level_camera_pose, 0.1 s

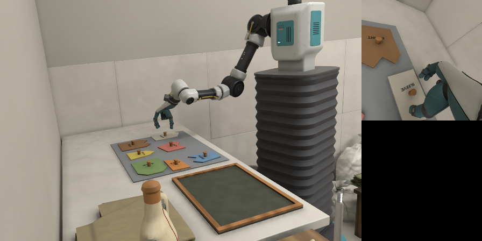R -117 418 1544, 1 100 1, -87 1 50, 68, tips 15 5 124, 24 86 126, 6 89 125, -10 40 66, -21 39 59. Base. Camera 483, -2 25 97, 100 8 0
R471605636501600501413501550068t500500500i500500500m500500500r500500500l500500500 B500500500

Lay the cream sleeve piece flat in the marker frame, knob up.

R471607636501600500413500550046t500513500i500489500m500488500r500500499l500500501
